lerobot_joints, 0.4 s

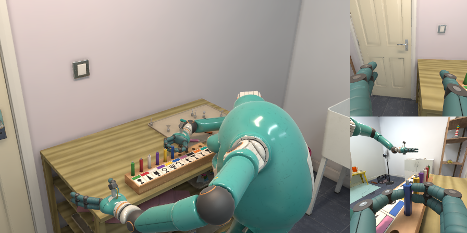R joints 6 52 -8 115 135 -51 -1, 360 -154 92, 22 97 -4, 97 -22 4, 10, tips 0 -15 129, 12 12 130, -12 11 130. L joints 65 103 -83 115 -99 -34 -87, 536 332 205, 83 -55 -5, -55 -83 -6, 126, tips 0 75 145, 12 -74 147, -12 -74 147. Torso joints 453. Base. Camera 102 1246 977, 16 -88 -45, -98 -19 3
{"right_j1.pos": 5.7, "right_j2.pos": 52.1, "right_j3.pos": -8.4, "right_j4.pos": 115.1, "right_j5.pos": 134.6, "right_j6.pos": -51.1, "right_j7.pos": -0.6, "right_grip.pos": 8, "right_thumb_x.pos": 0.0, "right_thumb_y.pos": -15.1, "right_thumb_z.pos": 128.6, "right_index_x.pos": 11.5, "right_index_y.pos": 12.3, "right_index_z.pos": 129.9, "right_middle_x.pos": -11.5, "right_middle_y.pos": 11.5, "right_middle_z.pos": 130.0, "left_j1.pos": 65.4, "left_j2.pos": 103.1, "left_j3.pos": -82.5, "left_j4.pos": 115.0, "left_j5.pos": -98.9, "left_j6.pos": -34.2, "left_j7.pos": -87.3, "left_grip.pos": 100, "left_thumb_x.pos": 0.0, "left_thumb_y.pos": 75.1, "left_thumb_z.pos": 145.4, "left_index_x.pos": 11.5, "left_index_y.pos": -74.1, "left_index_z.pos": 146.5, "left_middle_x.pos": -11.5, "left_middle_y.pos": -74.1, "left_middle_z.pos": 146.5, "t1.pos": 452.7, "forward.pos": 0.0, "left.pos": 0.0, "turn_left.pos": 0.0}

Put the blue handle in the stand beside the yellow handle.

{"right_j1.pos": 5.7, "right_j2.pos": 52.1, "right_j3.pos": -8.3, "right_j4.pos": 115.1, "right_j5.pos": 134.6, "right_j6.pos": -51.1, "right_j7.pos": -0.6, "right_grip.pos": 14, "right_thumb_x.pos": 0.0, "right_thumb_y.pos": -20.0, "right_thumb_z.pos": 128.2, "right_index_x.pos": 11.5, "right_index_y.pos": 16.8, "right_index_z.pos": 129.2, "right_middle_x.pos": -11.5, "right_middle_y.pos": 16.0, "right_middle_z.pos": 129.3, "left_j1.pos": 65.4, "left_j2.pos": 103.1, "left_j3.pos": -82.5, "left_j4.pos": 115.0, "left_j5.pos": -98.9, "left_j6.pos": -34.2, "left_j7.pos": -87.3, "left_grip.pos": 100, "left_thumb_x.pos": 0.0, "left_thumb_y.pos": 75.1, "left_thumb_z.pos": 145.4, "left_index_x.pos": 11.5, "left_index_y.pos": -74.1, "left_index_z.pos": 146.5, "left_middle_x.pos": -11.5, "left_middle_y.pos": -74.1, "left_middle_z.pos": 146.5, "t1.pos": 452.7, "forward.pos": 0.1, "left.pos": 0.2, "turn_left.pos": 0.0}
